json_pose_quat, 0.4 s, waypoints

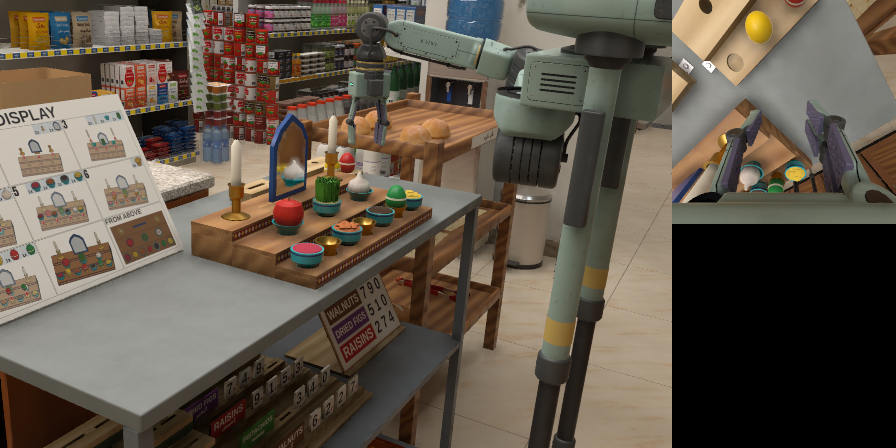R 670 -255 137, -1 2 -100, -67 -74 -1, 56. Base. Camera -90 1248 475, 46 -83 -31, -87 -50 5
{"arm": {"position": [0.670, -0.255, 0.137], "rotation": [0.006, -0.934, 0.357, 0.007], "gripper": 0.056}, "base": [0.000, 0.000, 0.000]}

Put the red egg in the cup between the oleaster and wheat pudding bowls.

{"arm": {"position": [0.780, -0.373, 0.097], "rotation": [0.000, -0.966, 0.259, 0.000]}}
